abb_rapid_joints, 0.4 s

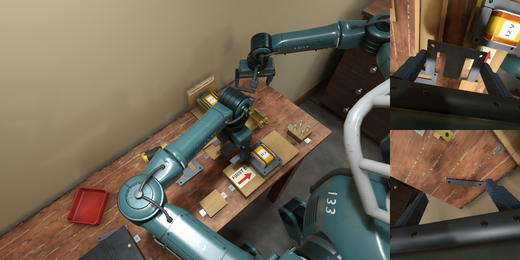R joints 103 36 -110 83 -91 77 85, 567 -229 79, 17 -13 -98, 62 79 0, 104. L joints 96 21 -92 102 -84 89 -9, 408 25 108, -1 0 -100, -100 0 1, 95. Torso joints 291. Base. Camera 143 298 787, 47 -28 -84, -61 -78 -9
T_ROB_R: MoveAbsJ [102.7,35.8,-110.3,83.4,-90.6,77.4,85.5], vmax, fine, tool0;
T_ROB_R: g_MoveTo 104.0;
T_ROB_L: MoveAbsJ [96.1,20.6,-91.6,102.2,-83.8,89.2,-8.6], vmax, fine, tool0;
T_ROB_L: g_MoveTo 95.4;
Set_torso [291.2];
Set_base [0.0,0.0,0.0];

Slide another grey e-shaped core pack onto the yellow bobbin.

T_ROB_R: MoveAbsJ [97.1,28.1,-111.9,69.0,-92.4,77.1,100.2], vmax, fine, tool0;
T_ROB_L: MoveAbsJ [96.5,1.5,-90.5,96.0,-83.3,88.7,4.4], vmax, fine, tool0;
T_ROB_L: g_MoveTo 86.4;
Set_base [-0.2,-0.1,0.0];
